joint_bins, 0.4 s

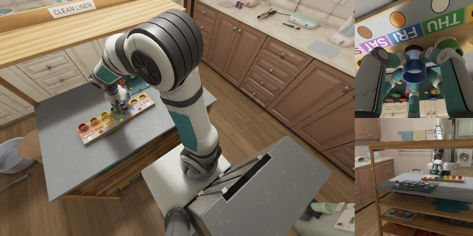R joints -19 14 115 -17 39 12, 564 130 78, 26 -10 -96, 91 34 22, 34, tips 0 -25 146, 25 -8 146, 15 20 146, -15 21 146, -22 -8 146. Torso joints 585. Base. Camera -2 148 676, 43 -30 -85, -58 -82 0

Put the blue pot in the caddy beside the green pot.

132 133 124 141 130 115 31 128 128 128 128 128 128 128 128 128 128 128 128 128 128 128 128 128 128 128
